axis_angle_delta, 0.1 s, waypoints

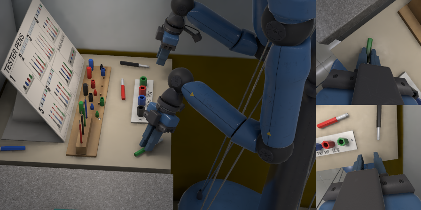R 349 -233 935, 26 0 -97, 0 -100 0, 30. L 379 136 880, 39 36 -85, 68 -74 0, 13. Base. Camera 362 1169 1943, -1 -75 -66, -100 -3 5

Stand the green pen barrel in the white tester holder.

right position: 0.0 0.0 0.0
left position: 0.0 0.0 0.0; rotation: -0.88 0.47 -0.04 0.7; gripper: 0.0
base: 0.0 0.0 0.0
